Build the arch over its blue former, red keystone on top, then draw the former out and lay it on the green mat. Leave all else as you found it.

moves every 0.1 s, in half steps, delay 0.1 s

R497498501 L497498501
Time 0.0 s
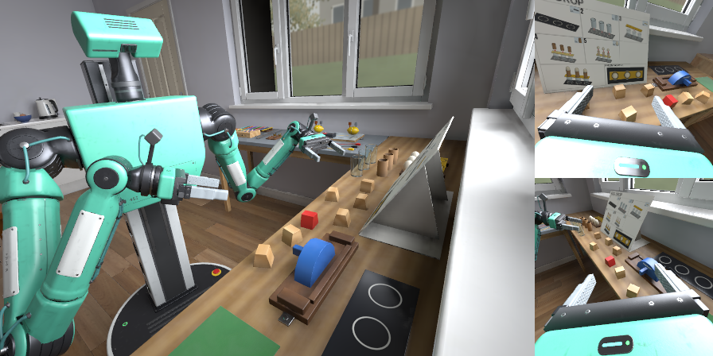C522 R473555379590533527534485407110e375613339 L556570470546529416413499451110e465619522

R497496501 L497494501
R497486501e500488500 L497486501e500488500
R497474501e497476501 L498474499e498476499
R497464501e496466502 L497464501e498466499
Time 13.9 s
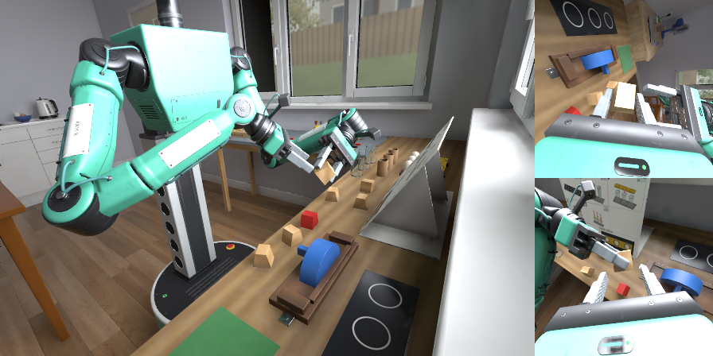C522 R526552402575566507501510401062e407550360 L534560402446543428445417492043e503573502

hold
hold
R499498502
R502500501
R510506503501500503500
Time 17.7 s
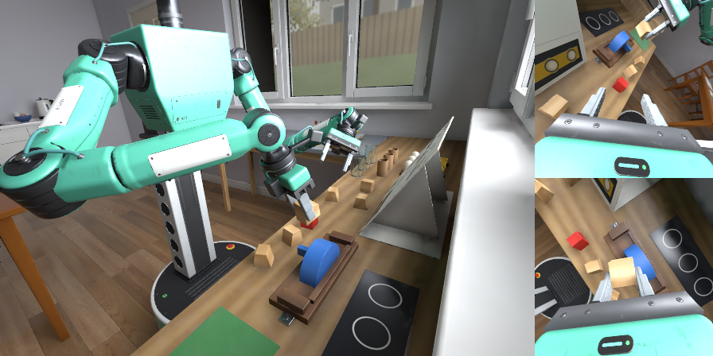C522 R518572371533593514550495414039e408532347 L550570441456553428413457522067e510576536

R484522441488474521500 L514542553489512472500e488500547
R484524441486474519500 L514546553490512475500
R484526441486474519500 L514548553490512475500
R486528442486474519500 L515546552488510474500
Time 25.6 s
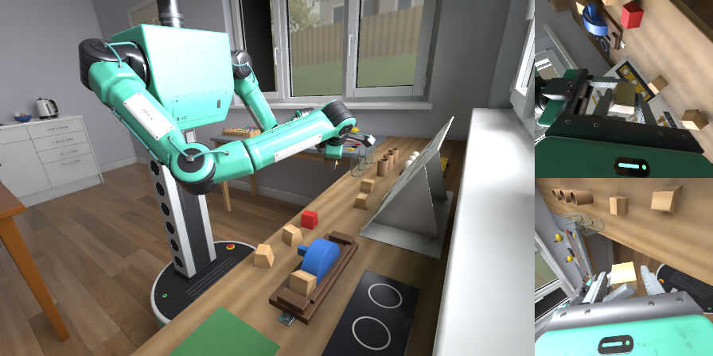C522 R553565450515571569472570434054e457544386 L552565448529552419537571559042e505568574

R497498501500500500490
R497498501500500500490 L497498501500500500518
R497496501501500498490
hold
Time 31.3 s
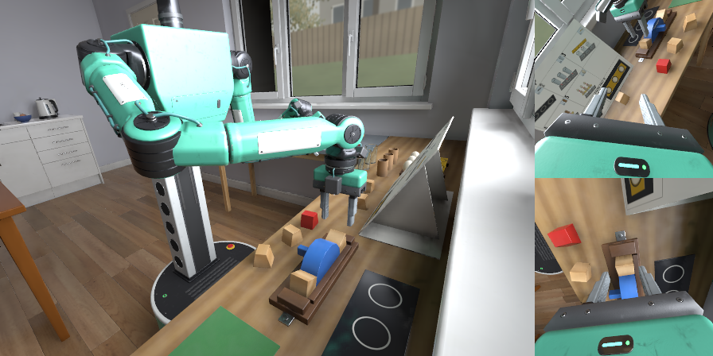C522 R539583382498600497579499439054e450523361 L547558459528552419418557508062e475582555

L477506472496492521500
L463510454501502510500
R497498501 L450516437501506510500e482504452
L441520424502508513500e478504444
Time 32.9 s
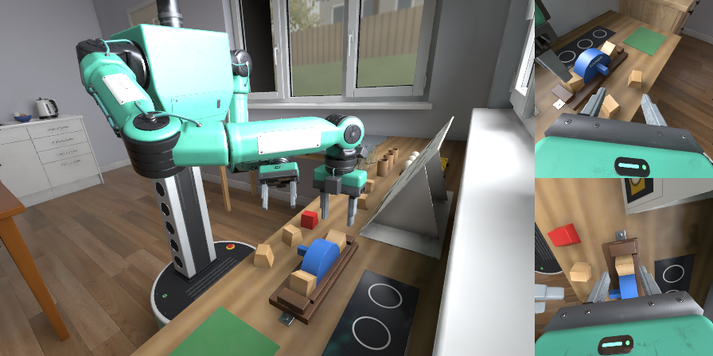C522 R539583382498600497579499439054e450523361 L501584396491558419402508517066e465583517

L450536439500506512500e534498474
L466528456501504510500
L477518472500502507500
L488506488
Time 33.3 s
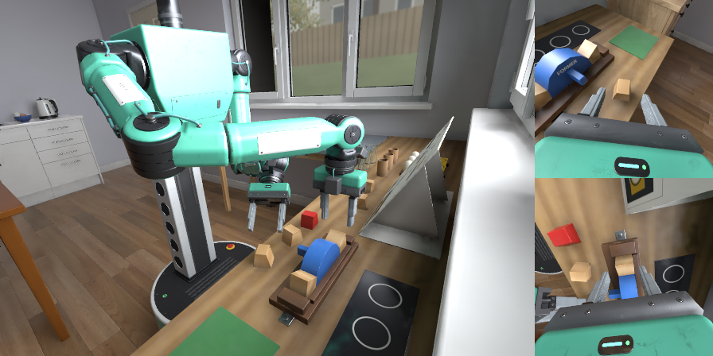C522 R539583382498600497579500439054e450523361 L493590385483558420402500521066e468582512

hold
L501498503
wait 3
R501498503 L501498503
R502498504
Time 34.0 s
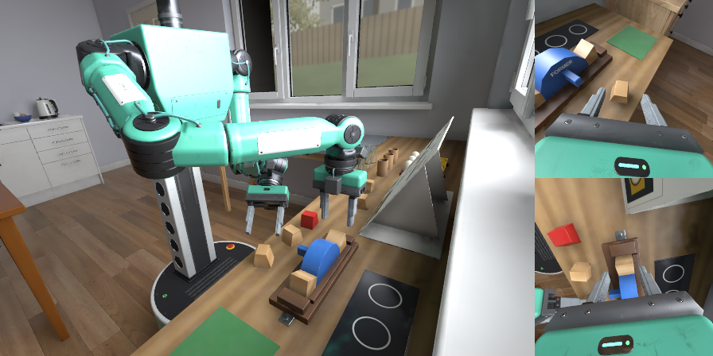C522 R539583382498600497579499439054e450523361 L493591384483558420402500520066e468582512

L501498503
hold
hold
L501514491
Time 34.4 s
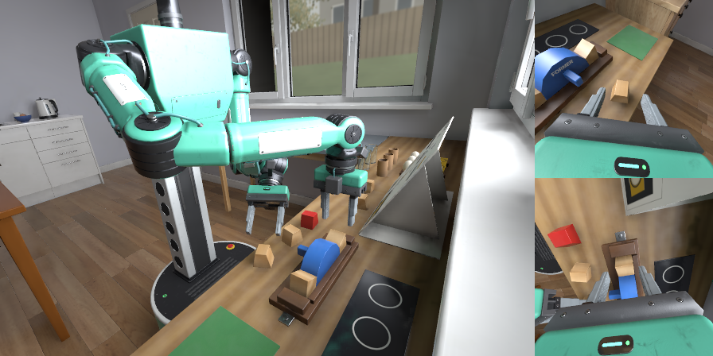C522 R540583383498600497579499439054e450523361 L493591384483558420402500520066e468582512

L499530478
R499498502 L496542467e529496487
L494548464e537496485
L496542472
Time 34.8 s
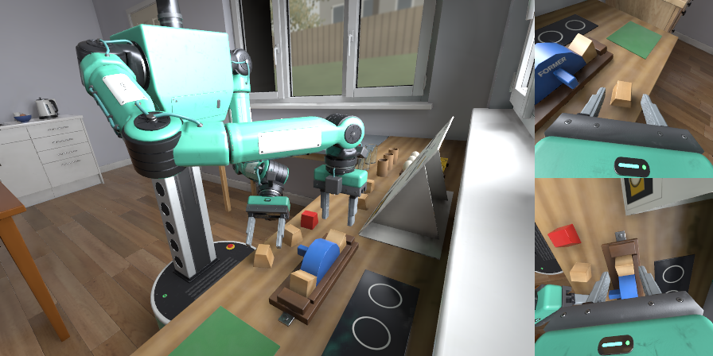C522 R540583382498600497579499439054e450523361 L492600378483558420402500521066e473582509

L495526481
L495510492
hold
hold
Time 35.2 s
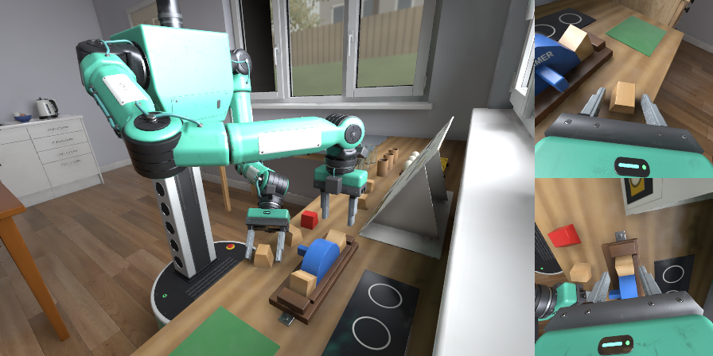C522 R540583383498600497579499439054e450523361 L492603375483558420402500521066e473581508

L501500503500500500460
L499500502500500500460
L499498502498500499460
L499496502498500499490
L499488502500500500490
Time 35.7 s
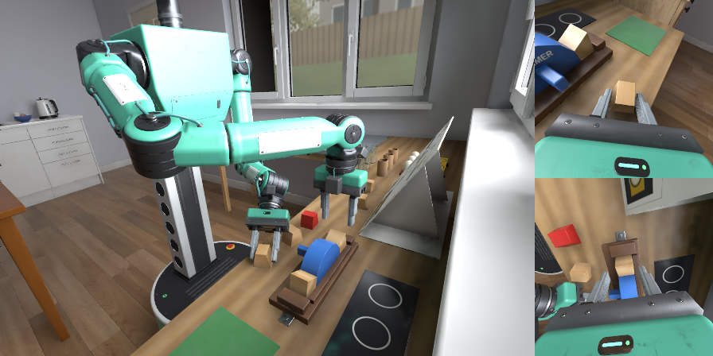C522 R540583382498600497579499439054e450523361 L492604375484557420402501521043e473581508

L499474502500500500490
L501454510500498504500
L500432523499496509500
L499432548499492513500
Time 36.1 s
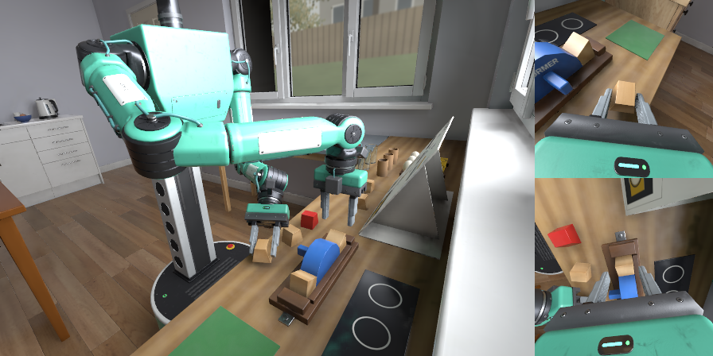C522 R540583382498600497579500439054e450523361 L492596376483557420402498519043e473581509

L496450575498486522500e461510549
L498464592498482529500e448510562
L500468596500482531500e451506566
L509470590500482531500
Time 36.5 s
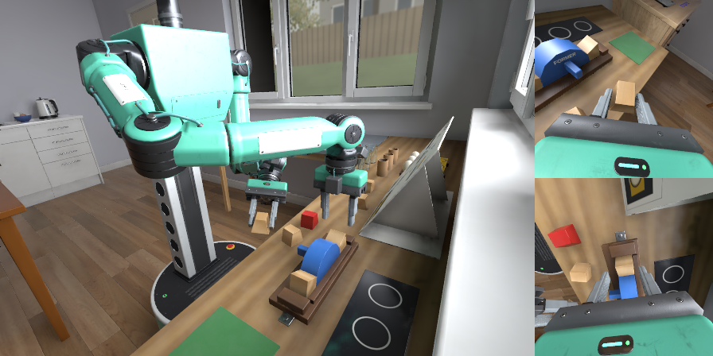C522 R540583383498600497579499439054e450523361 L492586393482553417402481509043e463583522

L520472578499482532500
L538472565499480532500
L558472551500480531500
L573472537498482529500e515502490
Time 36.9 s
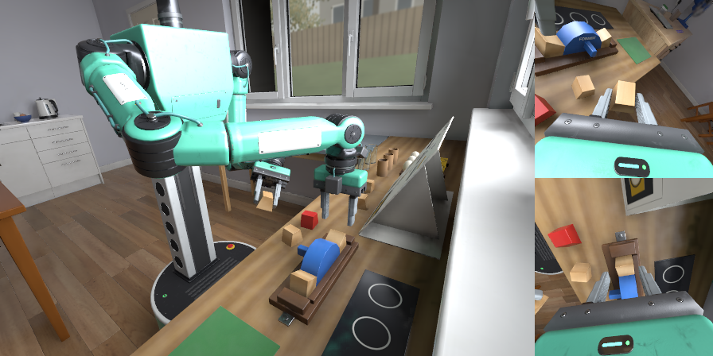C522 R540583383498600497579499439054e450523361 L496580408482549415408461497043e459583529

L587472522498482529500e530502474
R498494503501502498508 L597472510499484528500e546500463
R498490508504504493500 L600474500500486523500e558498455
R498484515509508489500 L599478495501486522500e561496453
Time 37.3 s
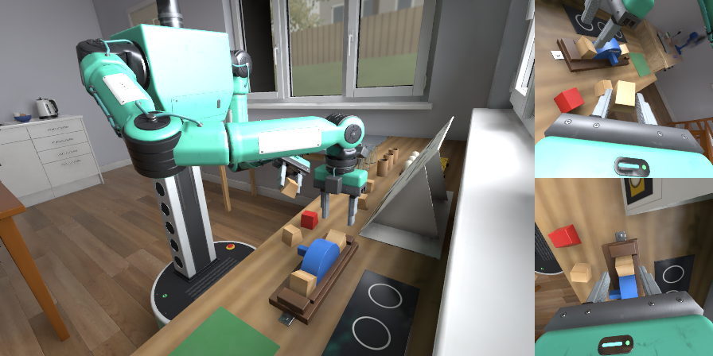C522 R540582383499600497579499438062e449523361 L518574413483544412422440485043e468584522

R500476523514512485500 L598478492501484522500e563494454
R501472526517514480500 L596478493499486521500e562490456
R500470531519514476500 L591478492499488521500
R500468531519516476500 L576482495500488516500
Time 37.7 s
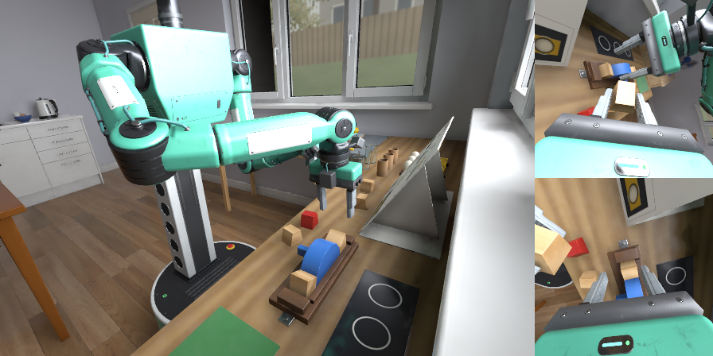C522 R540578388513599508573496431062e442526357 L540569412485541410435427478043e482582513

R500468531519516476500 L553486497501490510500
R500468531520516475500 L529492499501494505500
R498470529522516476500 L512496500
R498474529521516477500
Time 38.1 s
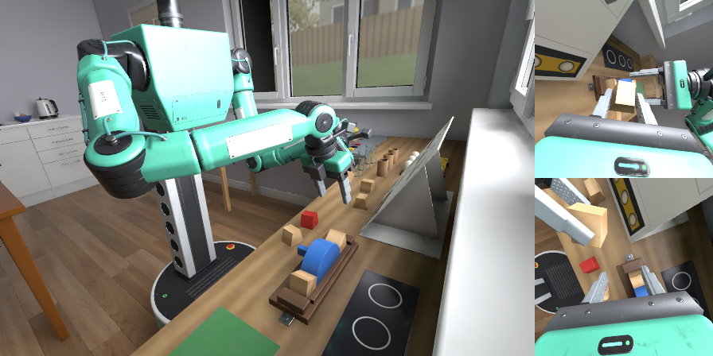C522 R540571394532593520563495422062e433531355 L550567411487540409442423474043e487580511

R501476529519518476500
R501478529519518476500
R501480529519516476500
R499482528520516475500
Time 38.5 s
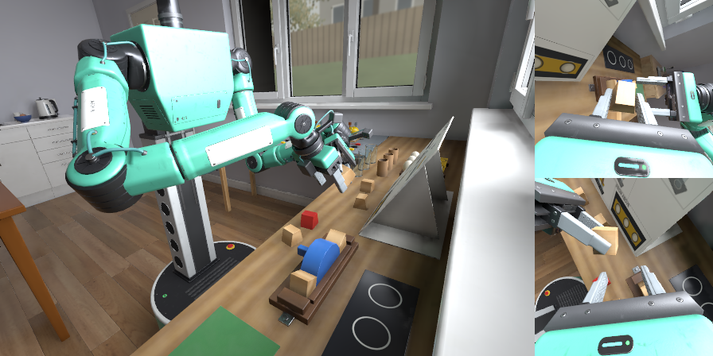C522 R540567399548583526552497415062e427536355 L550567411487540409442423474043e487580511

R499484528520516475500
R499484528519516476500
R499484525518514478500
R499488521515512483500
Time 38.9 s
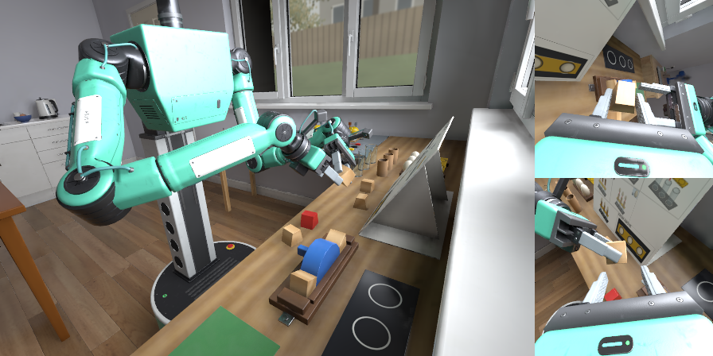C522 R541563406568567531540502408062e416546358 L550567411487540409442423474043e487580511

R501492514510508487500
R498494511505504491500
R500496504502502497500
R499498502
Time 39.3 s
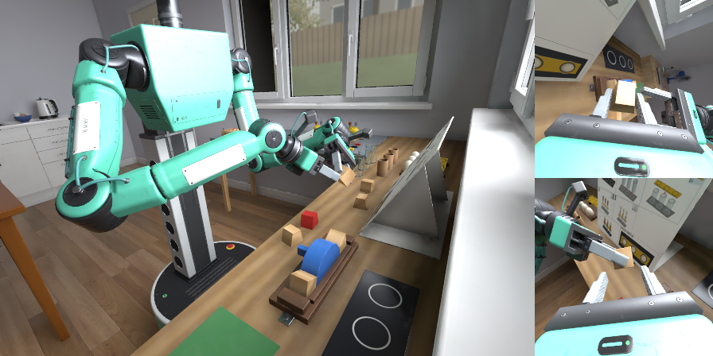C522 R540561408575558532535505407062e413549360 L550567411487540409442423474043e487580511

hold
hold
R510506506
R523514509
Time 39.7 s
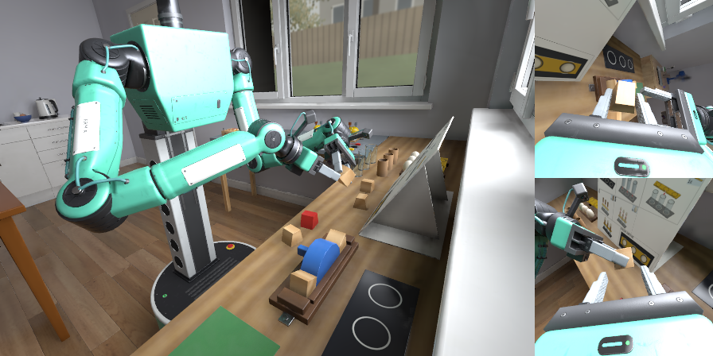C522 R541562408575559532535505407062e413549360 L550567411487540409442423474043e487580511

R534520514
R538524518
R532522517
R522516511
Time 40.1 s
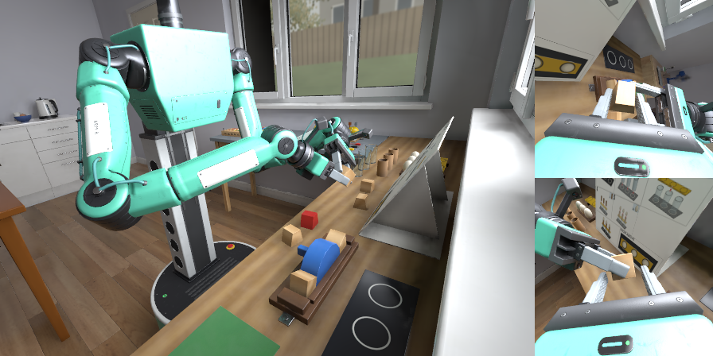C522 R548567411575559532536505407062e419551364 L550567411487540409442423474043e487580511

R509506505
hold
hold
R499498502501498498460
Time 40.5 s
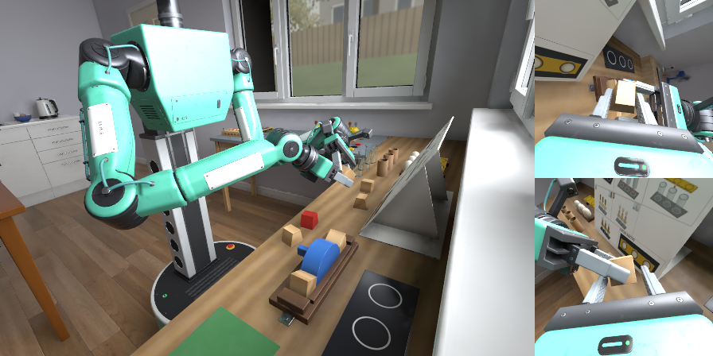C522 R550568412575559532535505407062e422552366 L550567411487540409442423474043e487580511

R499498502501498498460
R499498502500500500460
hold
hold
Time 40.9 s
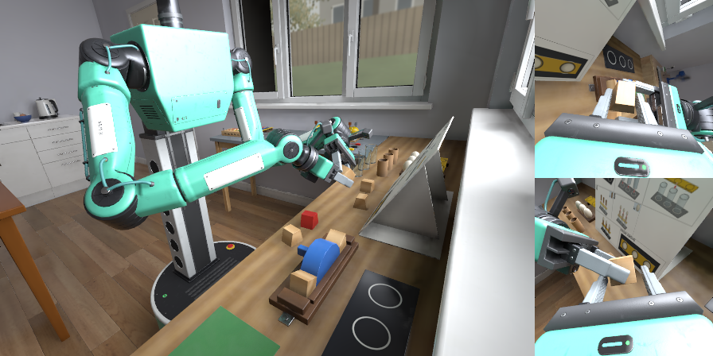C522 R550568412575558532536506407043e422552366 L550567411487540409442423474043e487580511

R499498502500500500460
R499498502500500500490
R499498502500500500490
R499498502500500500490 L499498502498500499518
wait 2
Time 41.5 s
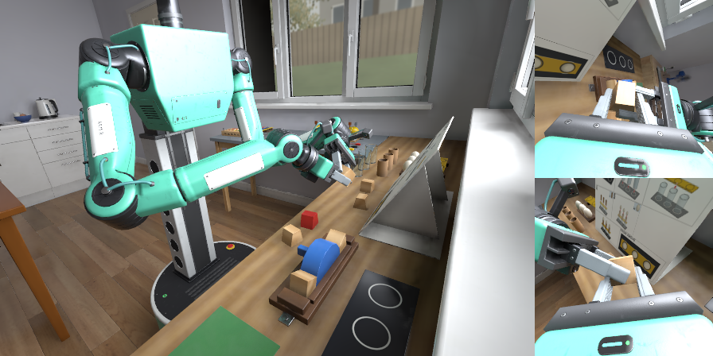C522 R550568412575558532536506407039e422552366 L550567411487540409442423474060e487580511

hold
R491502499 L498494511
R480512495 L501486526
R465524484496500502500 L502478543498504499500e508502517
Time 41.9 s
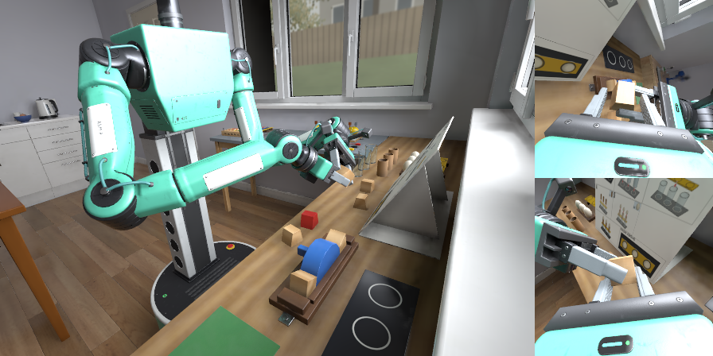C522 R549569412574558532536506407039e421552366 L550566412487540409442423474061e487580511

R451534473493496508500 L499474556499510495500e515502525
R450530463489492514500 L492480544498518487503
R463514457483490520500 L478494513497526482500
R474502451480488525500 L471506490494530480500
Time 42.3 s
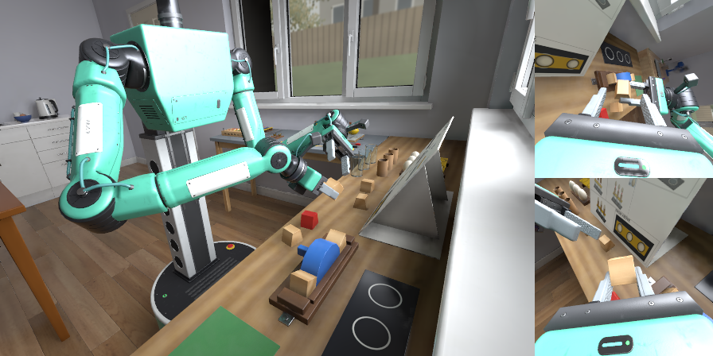C522 R539576403567568530540501408039e414548359 L548562421479540411433428483064e491581518

R475500449478488529500 L470510484495530478500
R474498451478488529500 L470510484495530478500
R474496451479488527500 L468508483495530478500e520494494
R474498451479488527500 L468510483495530478500e520492491
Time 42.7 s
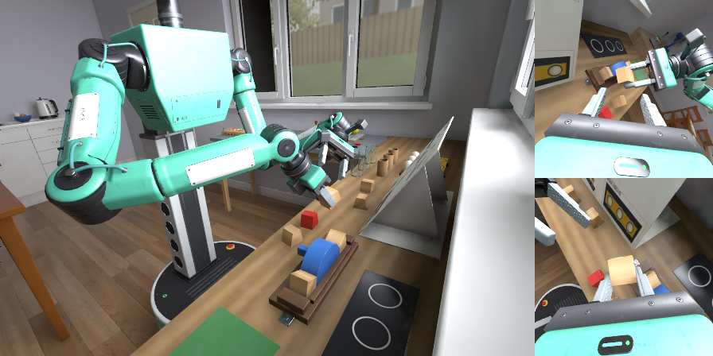C522 R535576393551583524548496412039e417540354 L543565417467541415421439501064e494580519

R474496451479488527500 L469512486495532478500e523492493
R473496448479488527500 L471516487495532478500
R475496449480488525500 L469516486493530477500
R475496449477488526500 L470518484493530477500
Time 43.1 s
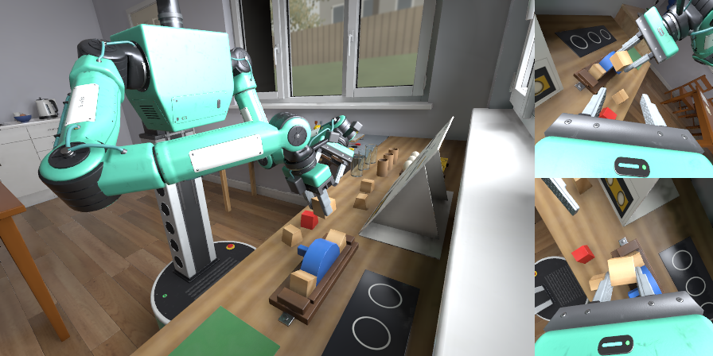C522 R528575381529595513558493419039e423529349 L535569413454545423414456525064e500578517

R472496450477488526500 L472522485495530478500
R472496450479488527500 L471524487495530478500
R473496448479488527500 L471524487495530478500e519490484
R475496449480488525500 L471526487495530478500e517490480
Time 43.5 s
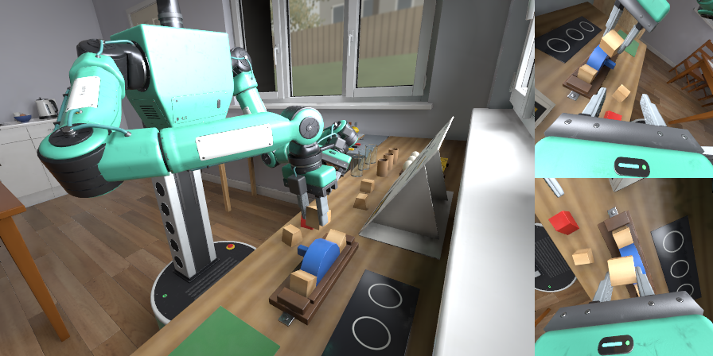C522 R523575369508600498566493426039e427522348 L529574409446551433416472547064e504577516

R475498449480488525500 L472528485495530478500e519490481
R475502449477488526500 L473532486495532478500e520488482
R475506449477488526500 L473532486495532478500
R476512450480488525500 L472530488495530478500
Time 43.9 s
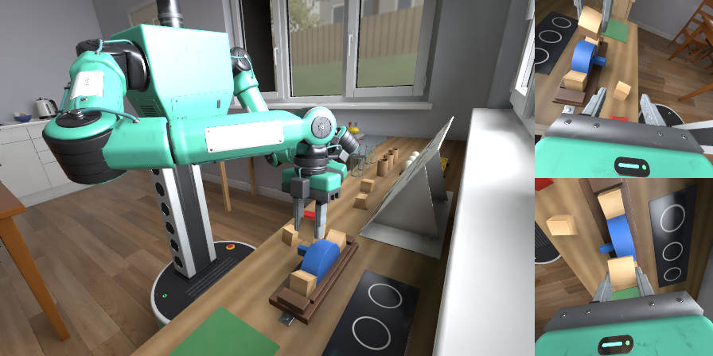C522 R518576359492598484573495432039e431518347 L524580406441557444425486564064e507575513

R477522453481490524500 L474530489495528478500
R481524462483492520500 L480524490497522482500
R485520475487492513500 L485516493498516487500
R490512485493496508500 L490508497497510493500
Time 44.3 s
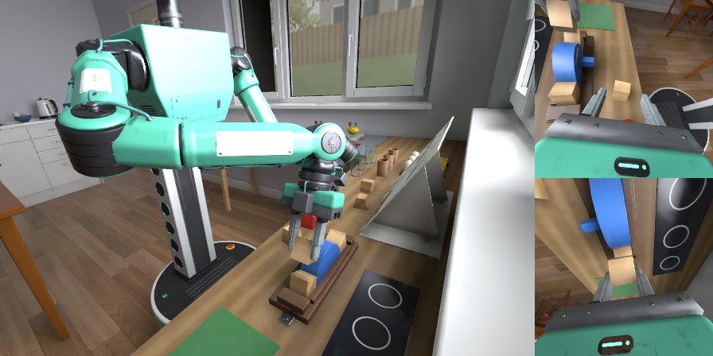C522 R513581349477592469579499439039e435516349 L519587403440565454438498579064e511572510

hold
hold
hold
hold
R501506505497500501500 L494514494
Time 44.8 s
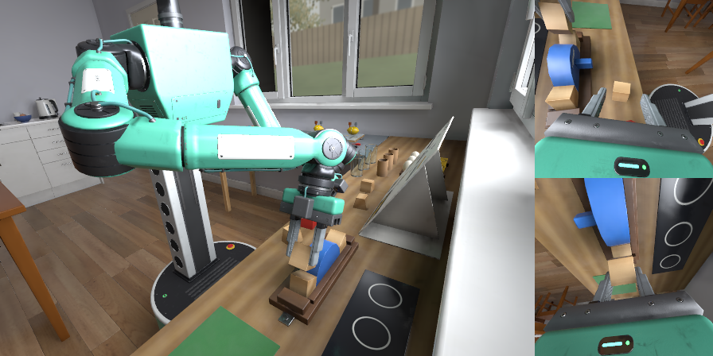C522 R513582348476592468579500439039e435516349 L518588403439565455440500580064e511572509

R503516507 L485530486501498498500
R505524508499500502500 L478544482e478506486
R503524507 L475550480
R501520505 L477542484
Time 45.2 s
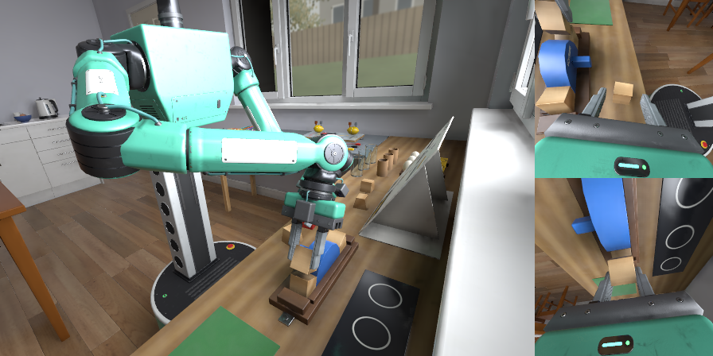C522 R514585349475591467579500439039e437518350 L516594400440566454439499579064e508573508

R500512504 L485526491
L490512497
hold
hold
